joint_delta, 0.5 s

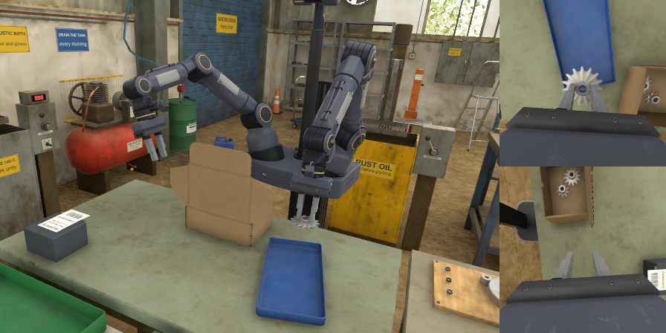R joints 14 46 16 55 -12 84 -97, 595 -251 222, -5 34 -94, 99 12 -1, 36. L joints -16 33 -24 103 -14 35 14, 504 245 126, 19 3 -98, 14 -99 0, 28. Torso joints 580. Base. Camera 1407 586 612, -81 -48 -34, -53 85 6

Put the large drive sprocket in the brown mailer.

R500500500501500500500500 L347551487502504507644472 B500500500
